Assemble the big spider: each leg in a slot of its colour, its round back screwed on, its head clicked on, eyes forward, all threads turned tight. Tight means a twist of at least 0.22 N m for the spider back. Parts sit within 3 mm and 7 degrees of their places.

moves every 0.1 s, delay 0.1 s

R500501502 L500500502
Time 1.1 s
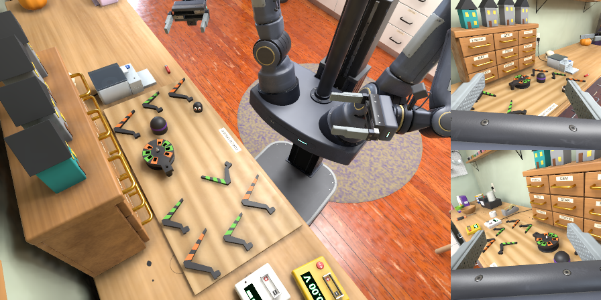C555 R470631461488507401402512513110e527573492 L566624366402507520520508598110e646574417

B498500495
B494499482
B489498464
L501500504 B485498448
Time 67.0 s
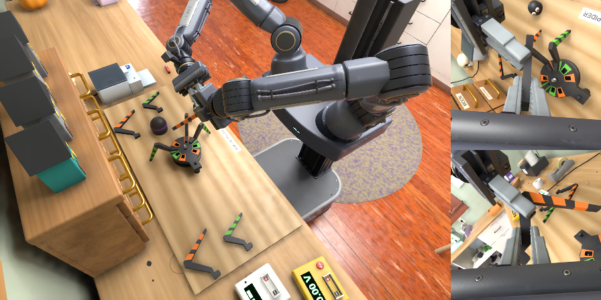C555 R486652397535520408420557481012e495610520 L484651390455574550557567452009e587587362

hold
R500500502499500500523
hold
hold
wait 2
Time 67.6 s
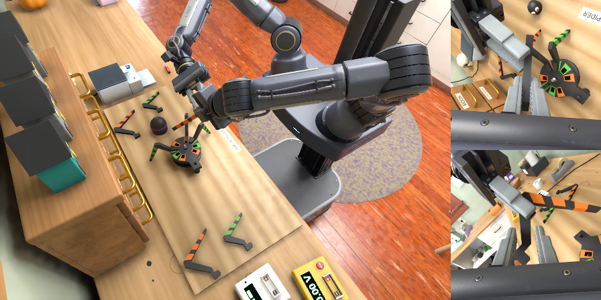C555 R486652397535519408420557481035e495610520 L484651390455574550557567452009e587587362

hold
R498498507
R492492515
R484492523502505500500 L499503500499499499500
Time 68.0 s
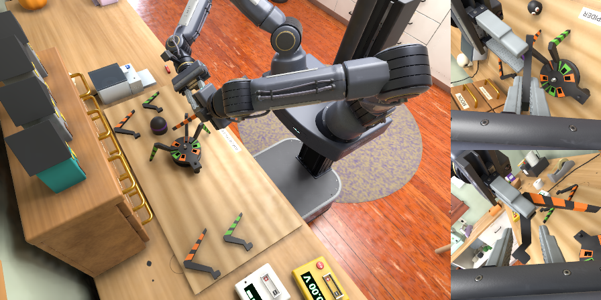C555 R484651399535519408420557481035e496609521 L484651390455574550557567453009e587587362

R477500526506512501500 L496507495497496496500
R474509525509519501500 L492513490495491494500
R474516521511524501500 L489517485494488492500
R476521518513526501500 L487520482493486490500
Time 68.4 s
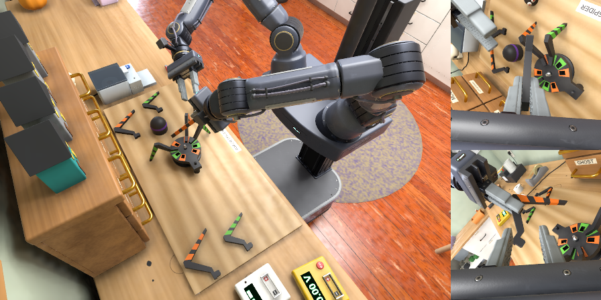C555 R474653408511531405418557509035e506600526 L480656385456580541567559456009e583587364

R477522517513526502500 L487520481493486490500
R477523518513526502500 L488520481492486490500
R477523520513526501500 L488520481492486490500
R477522521512526501500 L488520481492485490500
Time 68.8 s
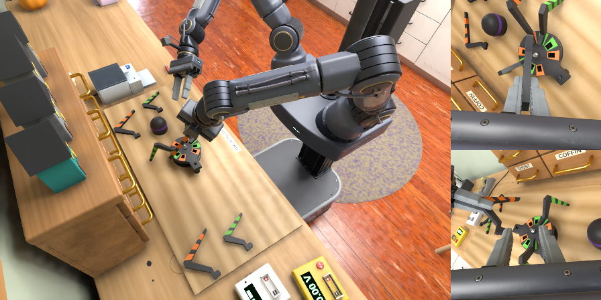C555 R463663416472550418430548553035e512593526 L474665375464591521585542467009e573589370

R478522521512526502500 L488520481493485490500
R479523521513526502500e491495475 L489522482493486490500
R479523521513526501500e489494467 L489525482493487490500
R478521522513527502500e484498466 L492525486494489492500
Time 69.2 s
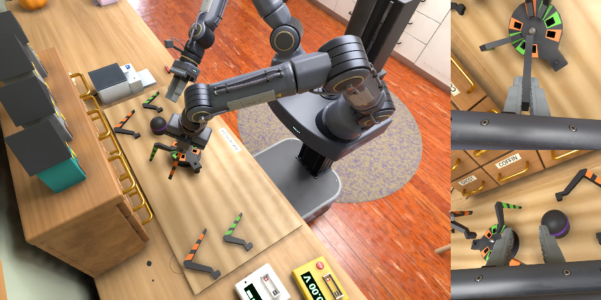C555 R455671423448560439451537579035e512591521 L470673368473596508594528480009e562595376

R479522524513527501500e477506467 L496524493
R481521523513526501500 L499517499499498499500
R481521523513526501500 L501509501
R481520523513526502500
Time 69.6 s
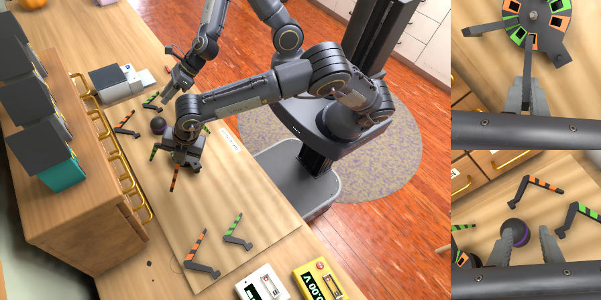C555 R446680432430568475485520597035e505593510 L468681366477597503596524485009e557598377

R482520524513526502500
R485518521511523501500
R487515518509519501500
R492509512506513501500
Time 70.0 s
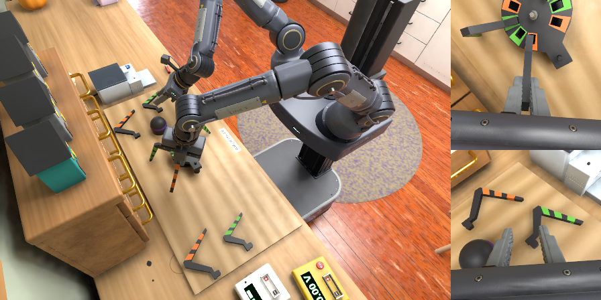C555 R439687440427567511518503598035e496600498 L468680366476597503596524485009e557598377

R497504507503506500500
R499501503501502500500
R500501502
hold
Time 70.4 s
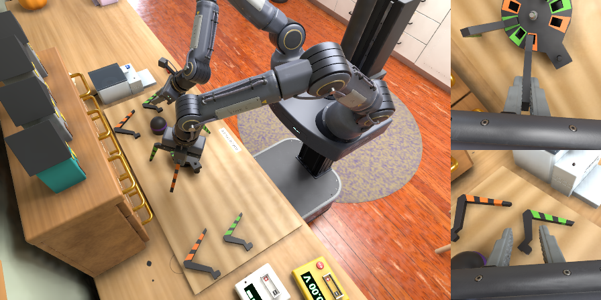C555 R438688441428567517523500597035e495601495 L468680366476597503596524485009e557598377

L501502501
L502506502
L503507502499499501500
L502506502
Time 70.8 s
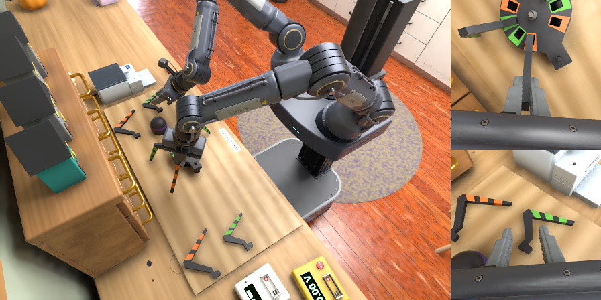C555 R438688441428567517523500597035e495601495 L469682366476597503596524485009e557598377

L501503501
hold
hold
L502502502
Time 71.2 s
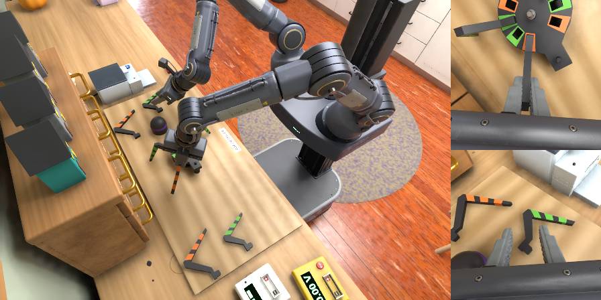C555 R438688441428567517523501597035e495601495 L469683366476597503596525486009e558598377

L502502502499500498500
L502502502499500497500
L500502502499500494500
L498502502499500491500
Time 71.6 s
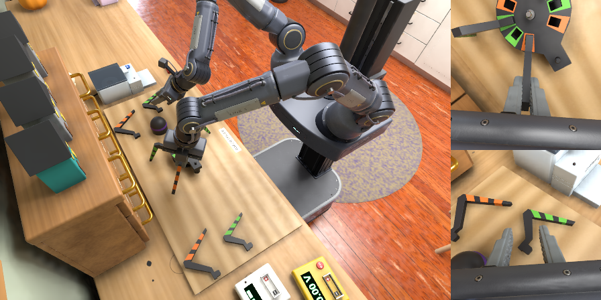C555 R438688441428567517523501597035e495601495 L469683366480598502597520486009e556599378

L497503502498501488500
L496504502498501488500
L497505502498500490500
L498505502498499493500
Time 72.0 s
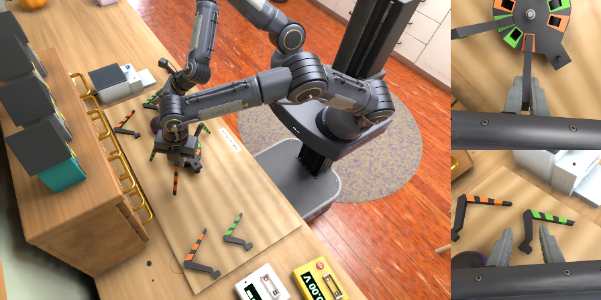C555 R438688441428567517523501597035e495601495 L467685366498600500599502485009e547609381

L500504502499499496500
L500504502
L501503502
L501503502
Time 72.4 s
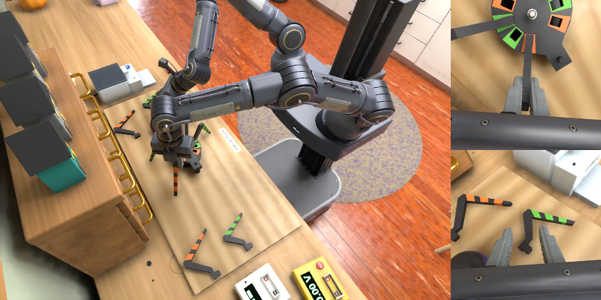C555 R438688441428567517523501597035e495601495 L467686366500600500599500485009e544613382

hold
hold
L501503502499500500521
hold
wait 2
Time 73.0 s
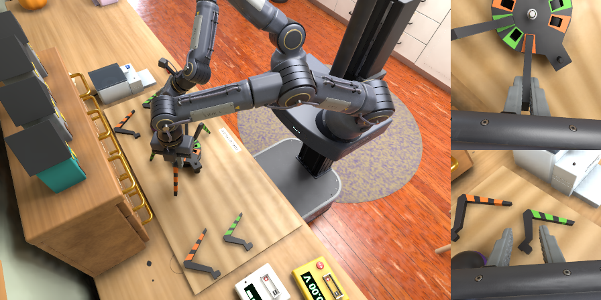C555 R438688441428567517523501597035e495601495 L467685366501600499599499485009e544613382

hold
hold
hold
hold
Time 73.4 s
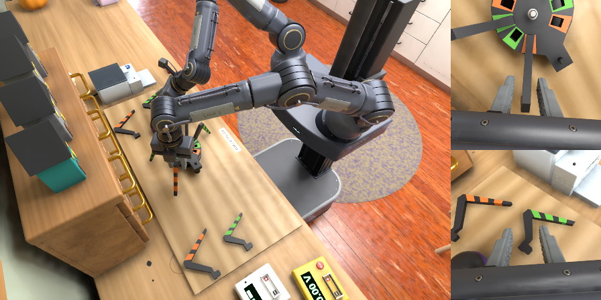C555 R438688441428567517523501597035e495601495 L467686366500600499599499485030e544613383

R498505503 L501495502
R494514504e487517492 L502485502
R491522506 L502477502
R490524506 L502476503
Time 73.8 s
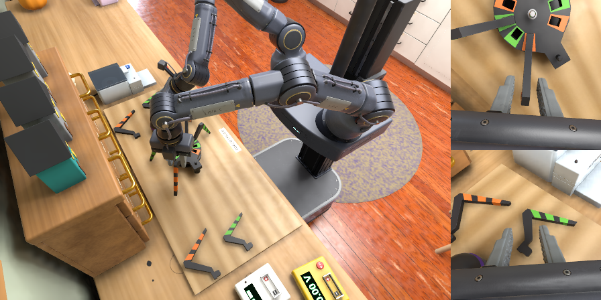C555 R435694442428567517523500597035e492604495 L467679366500600499599500485030e545611383

R491522506 L502481503
R494518504500499500500
R497511502
hold
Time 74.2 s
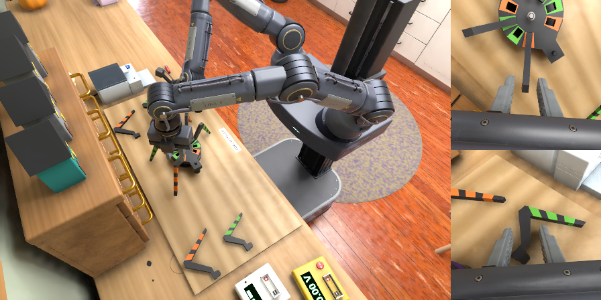C555 R433700443428567517523500597035e489609494 L467676366500600499599500485030e545610384

hold
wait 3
R500501502
L502501501
hold
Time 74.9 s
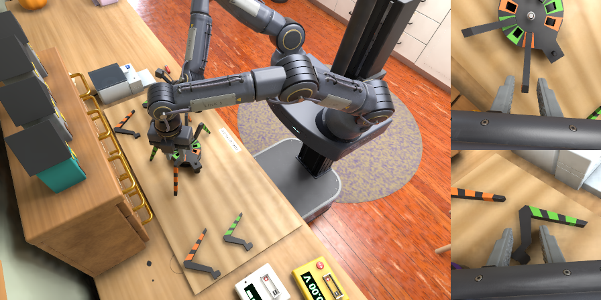C555 R433700443428567517523500597035e489609494 L467676366500600499599500485030e545610383

hold
hold
R501501502500500500465
hold
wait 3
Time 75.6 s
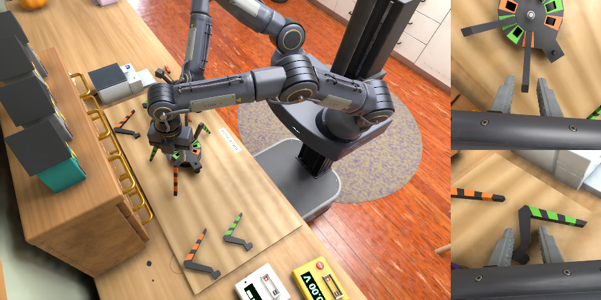C555 R433700443428567517523500597014e489609494 L467676366500600499599500485030e545610383

hold
hold
hold
R500495501 L503498503501503503500
R500484501 L504493505503508507500
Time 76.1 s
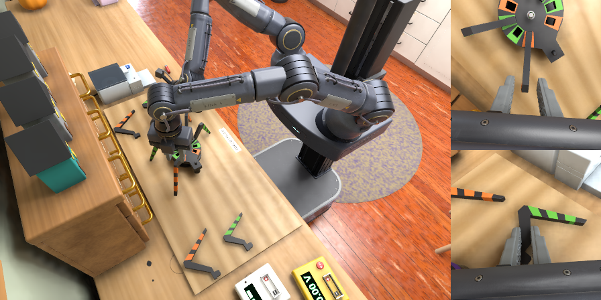C555 R433700443428567517523500597013e490609494 L467676366500600499599500485030e546609383

R504472498500497502500e507490500 L507485507505513512500
R511463493500491504500e512484503 L509480510507517516500
R518462487499485507500e515481504 L510477511508520518500
R524463480499480509500e515481504 L510476512509521519500e534486466
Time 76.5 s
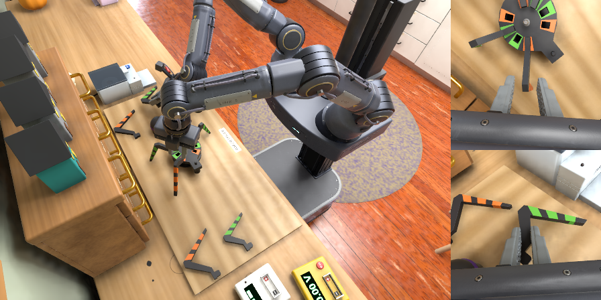C555 R436687441424564511514501599013e496600498 L469669369482598509592520466030e560596376

R528467476499476511500 L510476511509521519500
R530468475499475511500 L511476511509521519500
R531468476499475511500 L511476512508520518500
R532467476499475511500 L512475513509521519500
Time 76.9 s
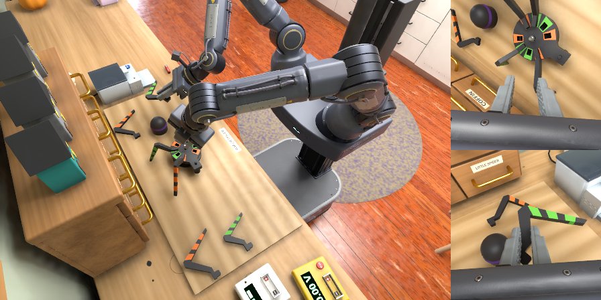C555 R447673430416552483480501598013e506591503 L474659373463588530569548446030e575591364

R532467476499475511500 L512475513509521519500
R532468476498475512500 L512475512509521519500
R533468477498475511500 L512475512509521518500
R533468477499475511500 L513475512509522519500
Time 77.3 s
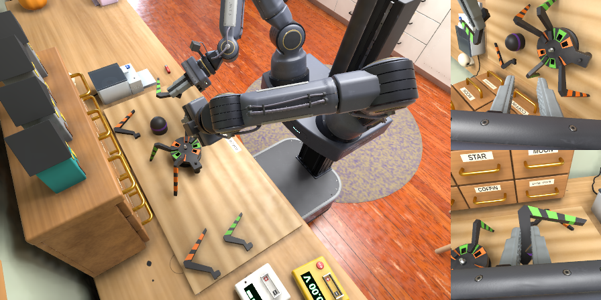C555 R461659419421538452447496585013e516584509 L478648377453571553535570438030e585593355

R531470480499477511500 L513477511508520518500
R526475484499481509500e502501507 L512481509506516515500
R523478487499483507500e493507510 L510483509506514512500
R522479487499483507500e479519518 L510483509506514512500
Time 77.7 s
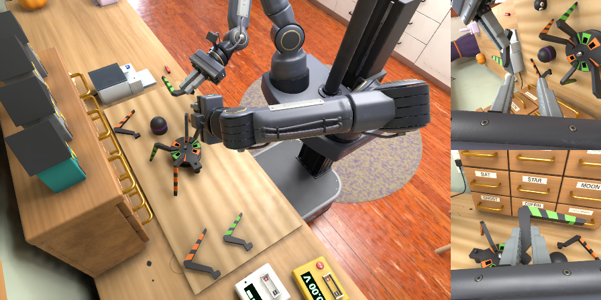C555 R473647410435528429425488565013e523582515 L483639380455553572501581441030e588598348

R526476486498481508500e468529524 L511482509506516514500
R528472485498480509500e466534524 L513480510507517515500
R526473487498482509500e471529515 L513481509507516514500
R521479490498485507500e477522505 L511485507506513512500
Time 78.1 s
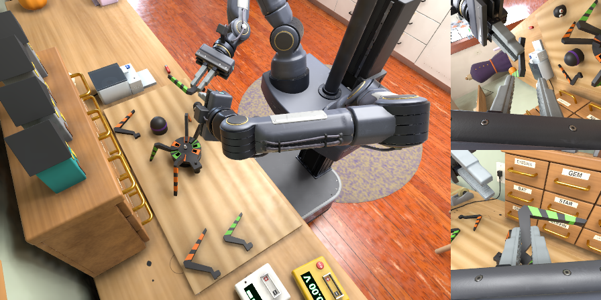C555 R485636402455520413411477540013e515592527 L489630384466535587468583454030e588604343

R512488496498491504500e484511496 L506492505503507507500
R505496501e489504491 L503497504
Re491501489
hold
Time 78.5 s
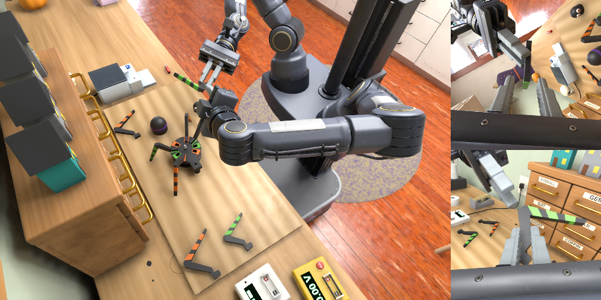C555 R488634400462517409409474534013e513595529 L490628385469531590460582458030e587606342

hold
hold
L500501502
hold
L500501503
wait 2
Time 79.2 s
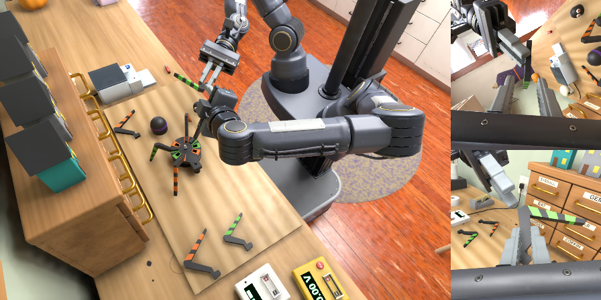C555 R488634399461517409409474534013e513595529 L490628385469531590461582458030e587606342

hold
L498503508
L496506515500499500500
R500499504 L494509522501498500500
L493509524501498500500
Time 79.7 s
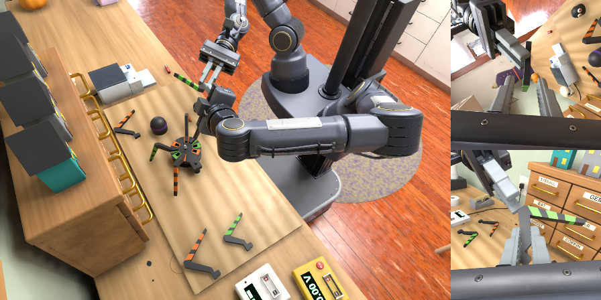C555 R488634399461517409409474534013e513595529 L488630390468530590461582458030e586606342

L493508522
L495506517
L498503509
L500501505
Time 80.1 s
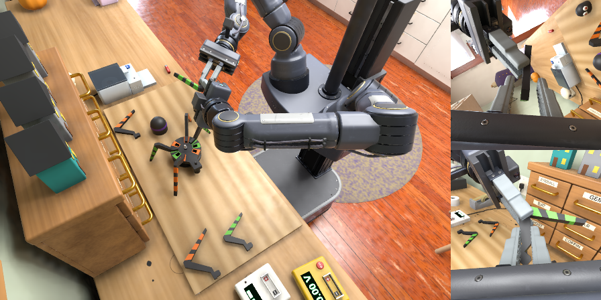C555 R488634400461517409409474534013e513595529 L486632396468530590462583458030e584606343

hold
hold
L501500502500500500470
hold
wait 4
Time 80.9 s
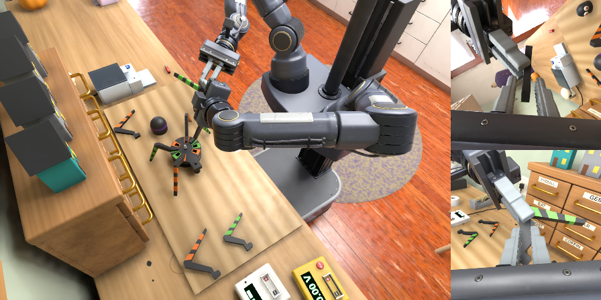C555 R488634399461517409409474534013e513595529 L486632396467530590462583459011e584606343

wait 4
R501500504500500500519
hold
hold
hold
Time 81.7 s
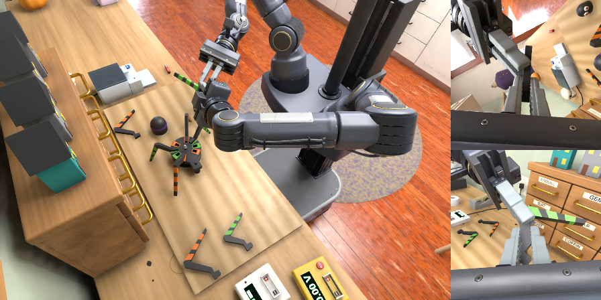C555 R488634400461517409409474534019e513595529 L486632396468530590462583459009e584606343

hold
hold
R502496508e496500495
R506490516e504499504
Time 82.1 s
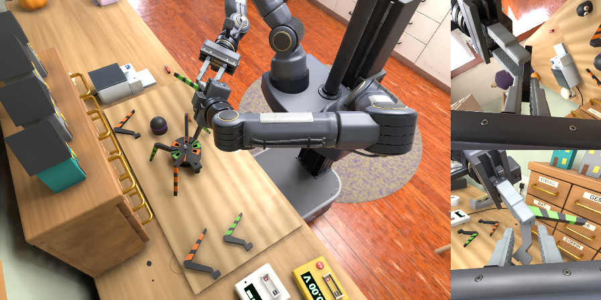C555 R489633400461517409409474534032e513595530 L486632396467530590462583459009e584606343

R508489522501499495500e514496511 L501501502
R505494523503496488500e522491511
R499500518505493481500e525484501
R494507512507491477500e522474482
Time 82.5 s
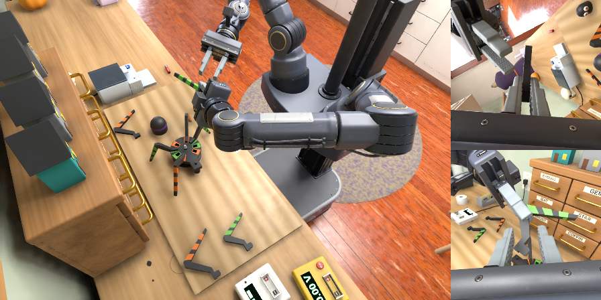C555 R490631407469526409405487528032e524593537 L486633396468530590462583459009e584606343

R491510507507491475500e517469466
R490508505506491476500
R490509506507492476500
R490510506508492476500
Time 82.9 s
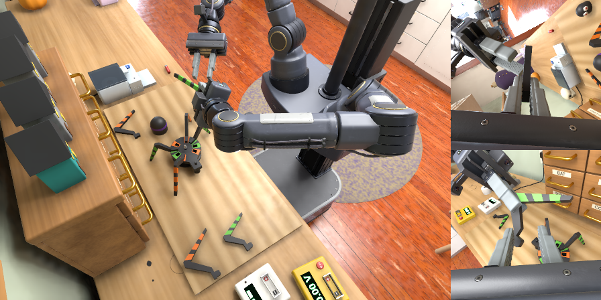C555 R485634407493542409403519516032e530582526 L486633396467530590462583459009e584606343

R490513505508492476500e461510477
R488515505508491475500e456515476
R489514505508491475500e456517472
R489513505508491475500e457518469
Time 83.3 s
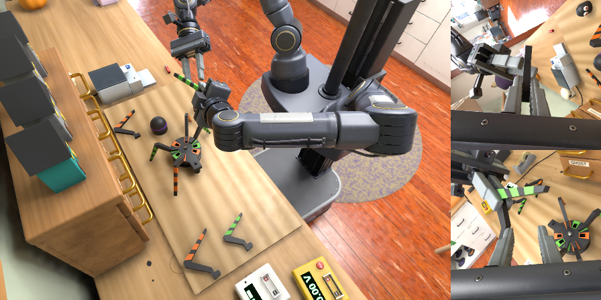C555 R479639408524549416417555508032e518586518 L486633396467530590462583458009e584606343

R490511505508492475500e459520467 L501501502499502502500
R490510505508492475500e460522464 L502505502496506505500
R489509504507491476500e461526463 L503510503492511509500
R488509504507491476500e461530461 L504513502489516513500
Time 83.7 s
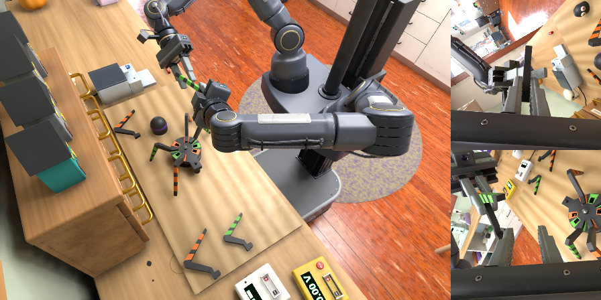C555 R475643409548545425437577506032e504593507 L486634396473533590452577458009e582608343

R490508504506492478500e466531463 L504515502488518515500
R492506504505494482500 L505516502487520516500
R495503504504496488500 L505517502487520517500
R498501503502498494500 L504517502486519517500
